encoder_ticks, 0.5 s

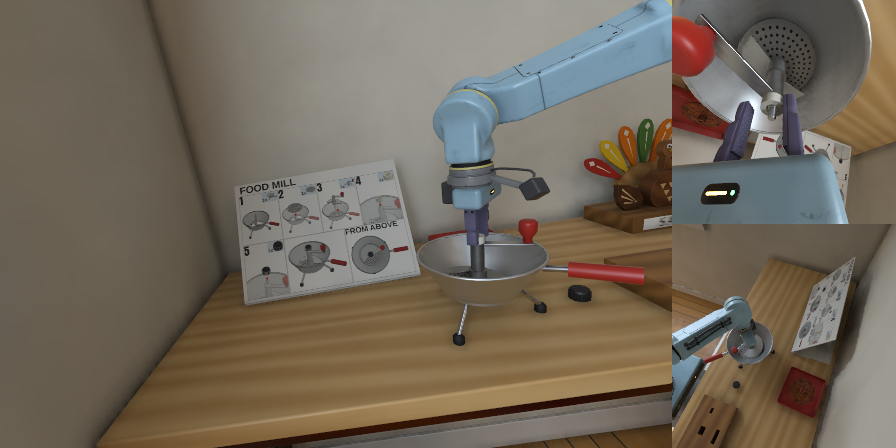R joints 0 34 63 91 -57 89 -4, 443 325 148, 1 0 -100, -71 70 0, 36. Torso joints 416. Camera -30 531 338, 96 3 -26, -2 -99 -17
2043,2434,2761,3078,1396,3058,2002,36,416

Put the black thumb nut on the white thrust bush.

2062,2408,2785,3040,1391,3129,1930,45,417
